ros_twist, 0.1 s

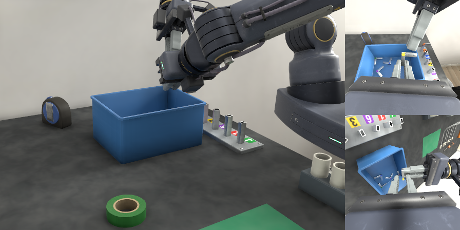R 542 -90 1029, 26 57 -78, 0 81 59, 19. L 562 -48 991, 0 -81 -59, -100 0 0, 9. Camera 884 676 1222, -39 -85 -35, -92 40 4

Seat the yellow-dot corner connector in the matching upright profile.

right_twist: {linear: {x: 0.001, y: 0.019, z: -0.017}, angular: {x: 0.00, y: 0.00, z: 0.00}}
right_gripper: {position: 0.019}
left_twist: {linear: {x: 0.000, y: 0.000, z: 0.000}, angular: {x: 0.00, y: 0.00, z: 0.00}}
left_gripper: {position: 0.000}
